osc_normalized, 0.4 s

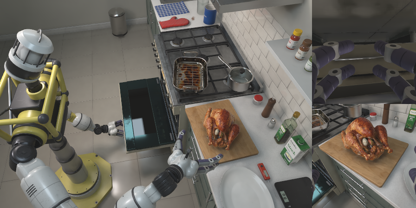R 949 -381 1149, 63 67 -39, 72 -69 -4, 202, tips 30 -117 234, 29 117 234, -29 116 235, -29 -117 235. L 477 464 175, 88 22 -42, -22 97 6, 40, tips 29 33 234, 29 -33 235, -29 -32 235, -29 32 235. Camera 694 -1031 2351, 3 63 -77, 100 -9 -3

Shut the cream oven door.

[0.000, 0.000, 0.000, 0.000, 0.000, 0.000, -1.00, 0.000, 0.000, 0.000, 0.000, 0.000, 0.000, 0.000, 0.000, 0.000, 0.000, 0.000, 0.000, 0.003, 0.002, 0.148, -0.001, 0.012, 0.000, 0.60, 0.000, 0.000, 0.000, 0.000, 0.000, 0.000, 0.000, 0.000, 0.000, 0.000, 0.000, 0.000]
